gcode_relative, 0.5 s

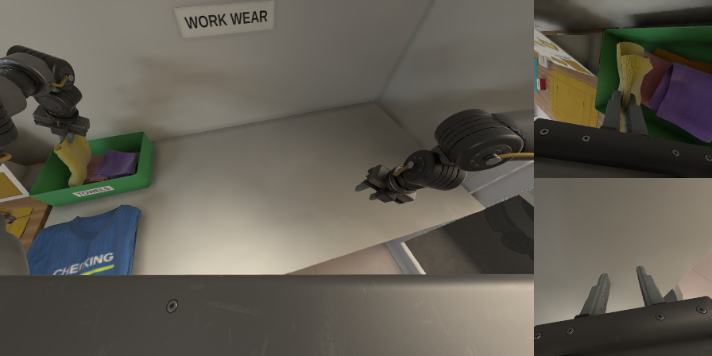R 396 -312 180, 29 11 -95, -47 -85 -24, 41. L 594 714 221, 1 63 -78, 16 -77 -62, 8. Base. Head 0 56. Camera 121 1 669, 56 0 -83, 0 -100 0

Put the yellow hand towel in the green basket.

T2 G91 G1 X6.3 Y-22.0 Z-20.1 A1.4 B0.8 C0.4 S5.3
